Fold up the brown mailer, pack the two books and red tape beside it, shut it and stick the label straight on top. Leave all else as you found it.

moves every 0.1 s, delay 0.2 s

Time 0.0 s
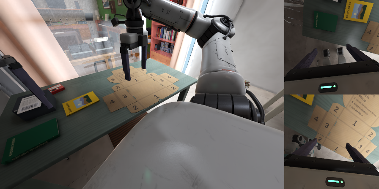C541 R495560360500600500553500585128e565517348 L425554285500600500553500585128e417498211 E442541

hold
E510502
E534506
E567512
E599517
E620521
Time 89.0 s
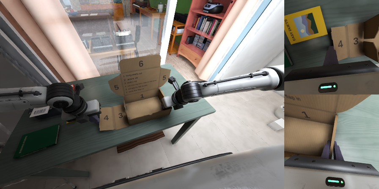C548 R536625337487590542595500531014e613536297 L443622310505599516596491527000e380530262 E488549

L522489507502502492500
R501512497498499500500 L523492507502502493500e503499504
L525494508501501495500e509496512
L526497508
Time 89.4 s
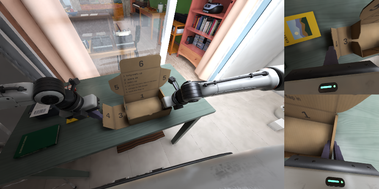C548 R536626338487590542595500531014e613536297 L450615312518596521594477524000e378530258 E488549

L526503509
L523510508
L513516505
L503519502
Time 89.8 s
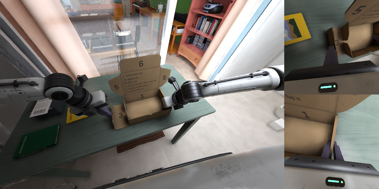C548 R536625337487590542595500531014e613536297 L461614315522595521593473523000e383529265 E488549

L498521500
L495521499499500501500
L487518497497499508500e508500508
L479514494496498515500e515492514
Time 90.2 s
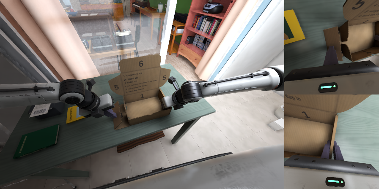C548 R536625337487590542595500531014e613536297 L464621316523595521593472523000e385533269 E488549

L476513493495497518500
L478513494494497517500
L489506498496498511500
L495503500
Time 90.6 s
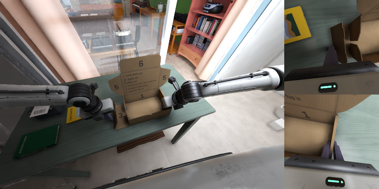C548 R536625337486590542595500531014e613536297 L456627314503599516596492527000e392531275 E488549

hold
hold
L510503504
L520503507
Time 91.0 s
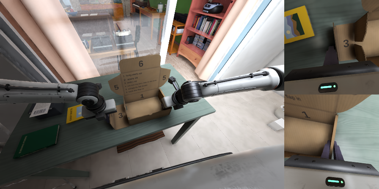C548 R535625337486590542595500531014e613536297 L455627313497599514596499528000e394530277 E488549

L521502507
L510499504
L508494503
L506488503501501497500
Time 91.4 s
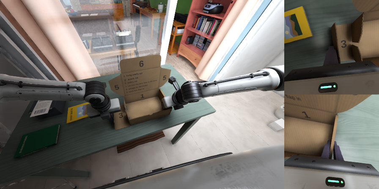C548 R536625338487590542595499531014e613536297 L459627314494599513596502529000e399531280 E488549

L509483504503501492500
L511481505505502488525e479492483
R499512496 L509483504508503485500
L507487504510504485540
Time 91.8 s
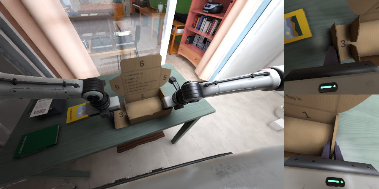C548 R536625338487590542595500531013e613536297 L460623314498599514596498528000e397529278 E488549

L506490504512504485540
L507491505512504485540
L518493507512505484538
L525497509512506485500
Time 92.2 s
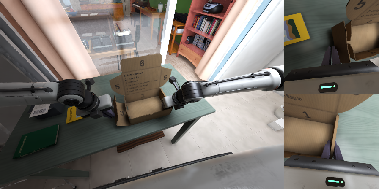C548 R536625338487590543595499531013e614536297 L461617316518595527594476523017e384530267 E488549

L520491510513505490500
L514482508514504494500
L515485507510502499500
L519493506504500502500
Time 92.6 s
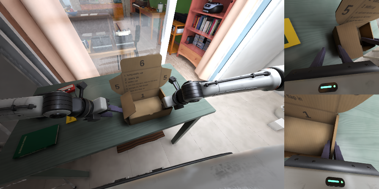C548 R536625337486590542595500531014e613536296 L468613318538583541589455510054e378536259 E488549

L529499503500498504500e525498533
L540501499499498504497e534497541
L538503500498499504500e537499538
L531503504498499505500
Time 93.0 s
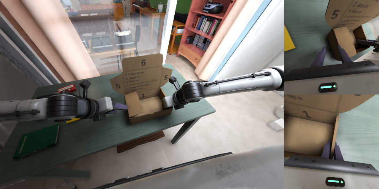C548 R538625338488590542595499530014e615536296 L476609320534581549590458507050e386536269 E488549

L524505506497497508500
L523508505496496510500
L522512506495495512500
R500502502499500500500 L501502503499500500500
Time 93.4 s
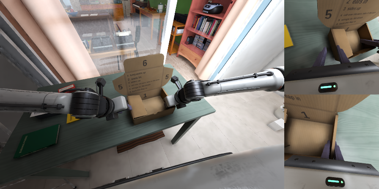C548 R541626339489590543595497530014e615536296 L480610321520586548594470514043e395533278 E488549

L500503502501503494500
L501503503501501497494
hold
hold
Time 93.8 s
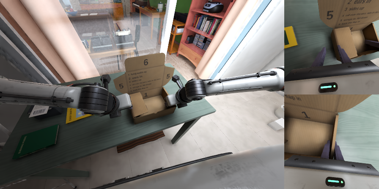C549 R541625339490590542596497529015e616535294 L480608321512587547596477518049e399531280 E488549

hold
R498507499499500502500 L499503500500504493510
R501510500498500503500 L495504500500507488508
L496505501502508485500
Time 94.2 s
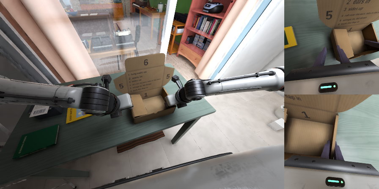C548 R541625339490590542596497529015e615535294 L480608321512587547596477518042e400531280 E488549

R502510499 L499504502503507486512
L499499501503505490500
L499495501502502494500
L507495501500501498500e503497502
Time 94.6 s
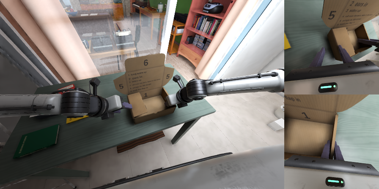C548 R541625340486590542595501530015e617536293 L479609321536580548590456506050e384538267 E488549

L515498501499500501500e514495515
L523502501499499503500e523498524
L526505501499498504495
L520507503498497506500
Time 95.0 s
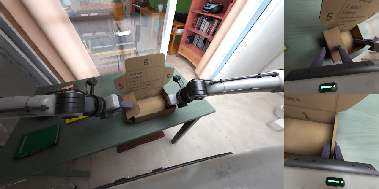C548 R541625340486590542595501530015e617536293 L482607321539579548588453505054e385537269 E488549

L512508505497496508500
L505508504496495511500
L502508503495493514500
L501507503495493516500
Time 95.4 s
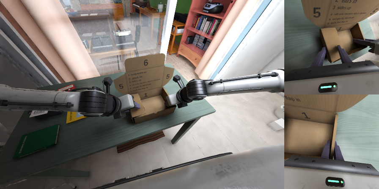C548 R541625340486590542596501530014e617536293 L491610322527584547593464511050e401536282 E488549

L500507504495493516500
L500506503495493516500e542489515
L500506502495493515490
L498510501497496509500
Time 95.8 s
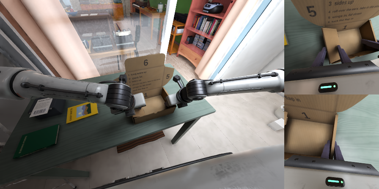C548 R541625340486590542596501530015e617536293 L491612323505590543596485522050e415533289 E488549

L496514500499499503482
L495516500
L495516499500500500490
L494514498500500500488
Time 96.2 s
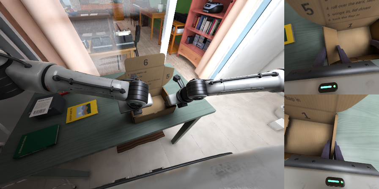C548 R541625340486590542596501530014e617536293 L490616323489592538596500528036e426532292 E488549

L493511498500500500490
L493508497501500500490
L496506496
hold
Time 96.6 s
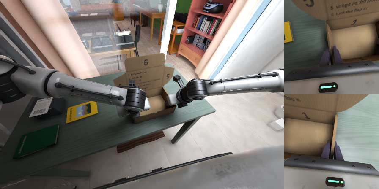C548 R541625340486590542596501530015e617536293 L487621322489591539596500529010e424535291 E488549

L498503498
L498503499
hold
R504508499499501498527
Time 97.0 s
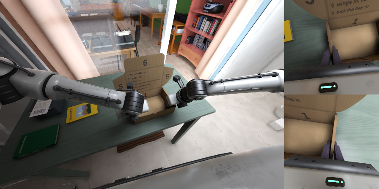C548 R540625340486590542595501530015e617536293 L487622321489591540596499529011e423535291 E488549

R504497496498500498500 L497503499
R504483495 L496502499500501500500
R500465503497499498500e500481498
R497455508494499498500e495475502 L499500499500500500500
R494452511493500497500e491474506
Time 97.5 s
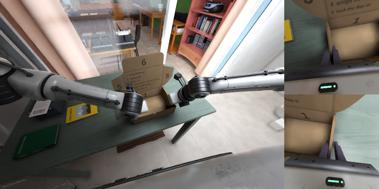C549 R542620338487591539595500530034e618535291 L486622320489591540596499528010e422535291 E488549

R491456509492500498500
R474472498491499502500
R458489487490498507500
R450499482490497509500
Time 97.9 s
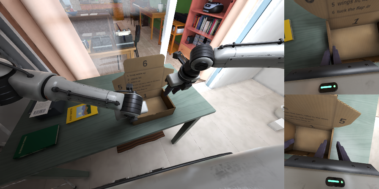C549 R538601342489595529595502531042e615525293 L486623320489591540596499528010e422536291 E488549

R449501481490497509460e477498518
R449502483490498509460e475500518
R449503486490498510460e472505518
R448504489490498510500e471510518
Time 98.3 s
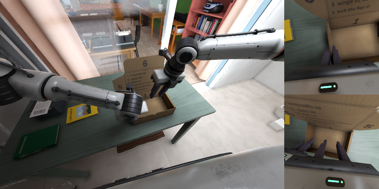C549 R516600334476596514593518533042e605523301 L486623320489591540596499528010e422536291 E488549

R448505492490498510479e470512517
R452511494491498509500
R460516495493498508500
R477518497
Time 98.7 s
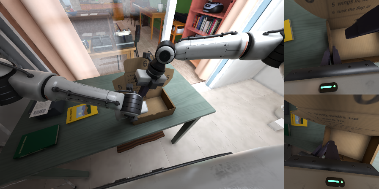C549 R494602330463593498588536531000e592526309 L486623320489591540596499528010e422536291 E488549

R493517499499500502500
R501517500
R504519501
R505524501
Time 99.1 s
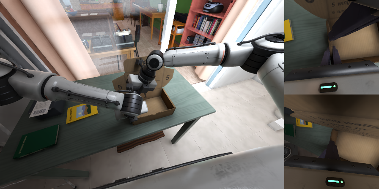C548 R484609329457590493585543530000e585534313 L486623320489591540596499528010e422536291 E488549

R506526502 L500501501
R506526501
hold
L501501501
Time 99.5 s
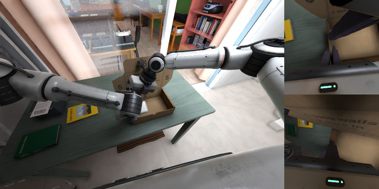C548 R484610330454588493583546530000e586536314 L485623321489591540596499528010e422536292 E488549

R504523500
R503509499e493493502
R495481500
R497475499
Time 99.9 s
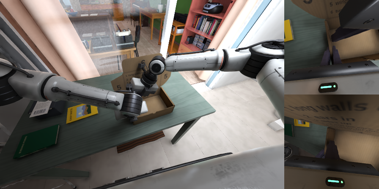C549 R486614329456590492585544530000e586537313 L486623320489591540596499528010e422536291 E488549

hold
hold
hold
hold
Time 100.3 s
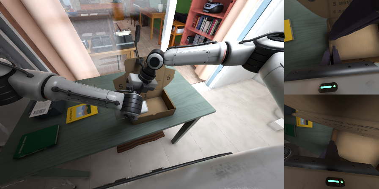C549 R485607329458590493585542530000e585532313 L486623320489591540596499528010e422536291 E488549

hold
hold
hold
L499500499
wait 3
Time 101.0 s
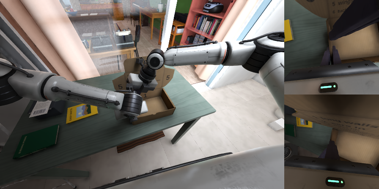C549 R485607329458590493585542530000e585532313 L485623320489591540596499528010e422536291 E488549

R500505500
R501510500
R501515500
R503520501
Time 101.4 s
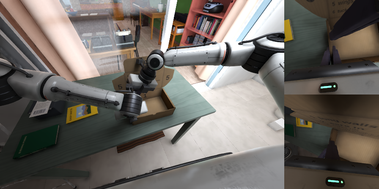C549 R485609329457590493585543530000e585533313 L485623320489591540596499528010e422536291 E488549

R503523501
R500519500
R500508500
hold
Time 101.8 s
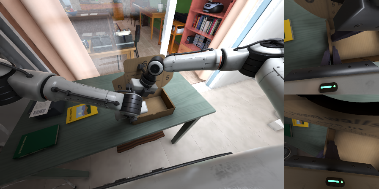C549 R486615329457590493585543530000e585536313 L485623320489591540596499528010e422536290 E488549

hold
hold
hold
hold
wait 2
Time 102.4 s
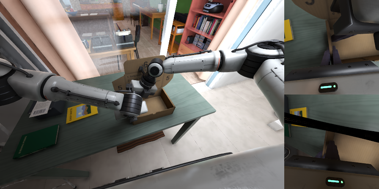C549 R486616329458590493585542530000e585537313 L485623320489591540596499528010e422536291 E488549

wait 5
R500497500
R498482499
R497469499e500482499
R497476499
hold
hold
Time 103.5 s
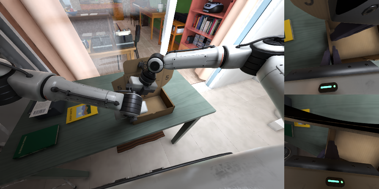C549 R485608329457590494585542530000e585532313 L485623320489591540596499528010e422536291 E488549

hold
hold
R512490502501497498500 L500500500500500500532
R526482504503494496500 L500499500
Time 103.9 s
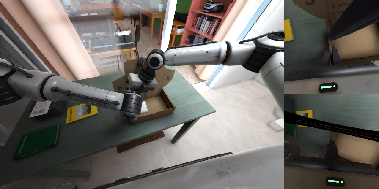C549 R485607329458590493585542530000e585532313 L486623320489591540596499528010e422536291 E488549

R538485505504491495500 L499497500
R546494505503489494500 L498492501500500501500
R550498506503488494500e526496487 L498480505498500500500
R550498506503487494500e526497486 L498467508495500499500
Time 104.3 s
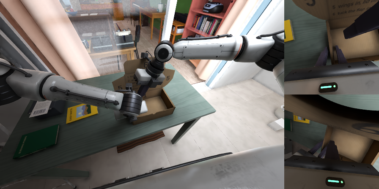C549 R500602331465593493583535543000e594529309 L485621320489591540596500528042e422535291 E488549

R550497506503487494500e525497485 L496461510494500498500
R550498506504487494500 L497462508494500498500
R551498506504487493500 L500465498495500499500
R551497506504487493500 L503469486497500499500e499482496
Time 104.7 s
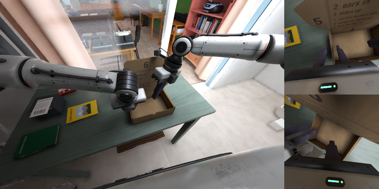C549 R520601333473596492577527558000e603528304 L484608323491594534596500528042e418529289 E488549

R550497506503487494500 L505475474e501482496
R550498506503487494500 L505481469e503486497
R550498507504488493500 L504489479e504493499
R550497507504488493500 Le502498500
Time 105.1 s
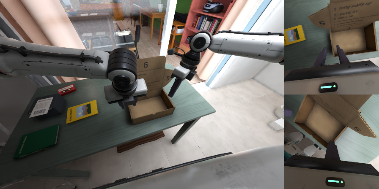C549 R545600335484599493564515575000e615529294 L486594314492595530596499528042e417520287 E488549

R550497506504487494500
R550497507504487494500 L500501500
R551497507504487493500
R547498506503488494500
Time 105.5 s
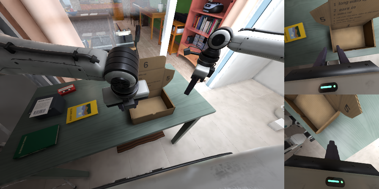C549 R567598338494600497550505587000e623530285 L486593312492595530596499528042e417519287 E488549

R529499504502493496500
hold
hold
hold
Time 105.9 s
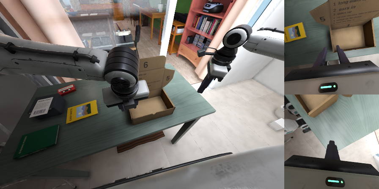C549 R580598340500600500540500592000e626532280 L486593312492595530596499528042e417519287 E488549

hold
R500500500
hold
L501500500
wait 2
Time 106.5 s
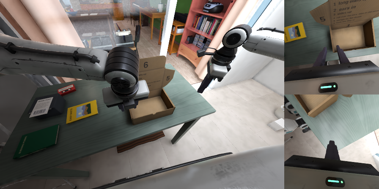C549 R580598340500600500540500592000e626532280 L486593312492595530596499528042e417519287 E488549

hold
B499500495
B497500481
R501500499 B494500463
B491500450
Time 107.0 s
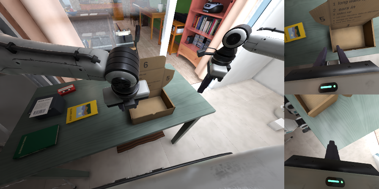C549 R580598340500600500540500592000e626532280 L486593312492595530596499528042e418519287 E488549

L502499499 B490501446
B491501450
B493500463
L499501501 B497500482
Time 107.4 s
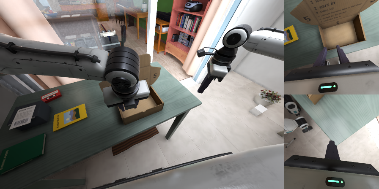C549 R580598340500600500540500592000e626532280 L486593312492595530596499528042e417519287 E488549

hold
R498500501 L498501501
R499500501 L499500500
hold
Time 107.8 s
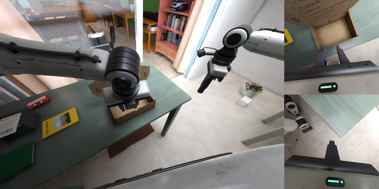C549 R580598340500600501540500592000e626532280 L486593312492595530596500528042e418519287 E488549

hold
hold
L479502495498507501500
L457503490497513501500
